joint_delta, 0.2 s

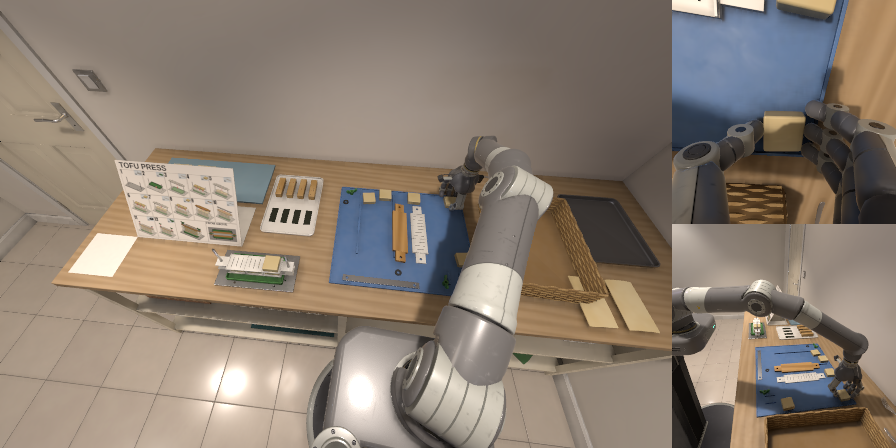R joints 21 74 17 47 -35 67 -34, 798 -185 33, 7 1 -100, 99 13 7, 48, tips 0 -36 176, 30 34 178, 0 35 178, -30 35 178. Torso joints 874. Base. Head 10 55. Camera 11 169 873, 57 10 -82, 17 -99 0

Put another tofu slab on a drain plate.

R501484500510501507498484t500503499i500499500m500496500r500497499 B500500500
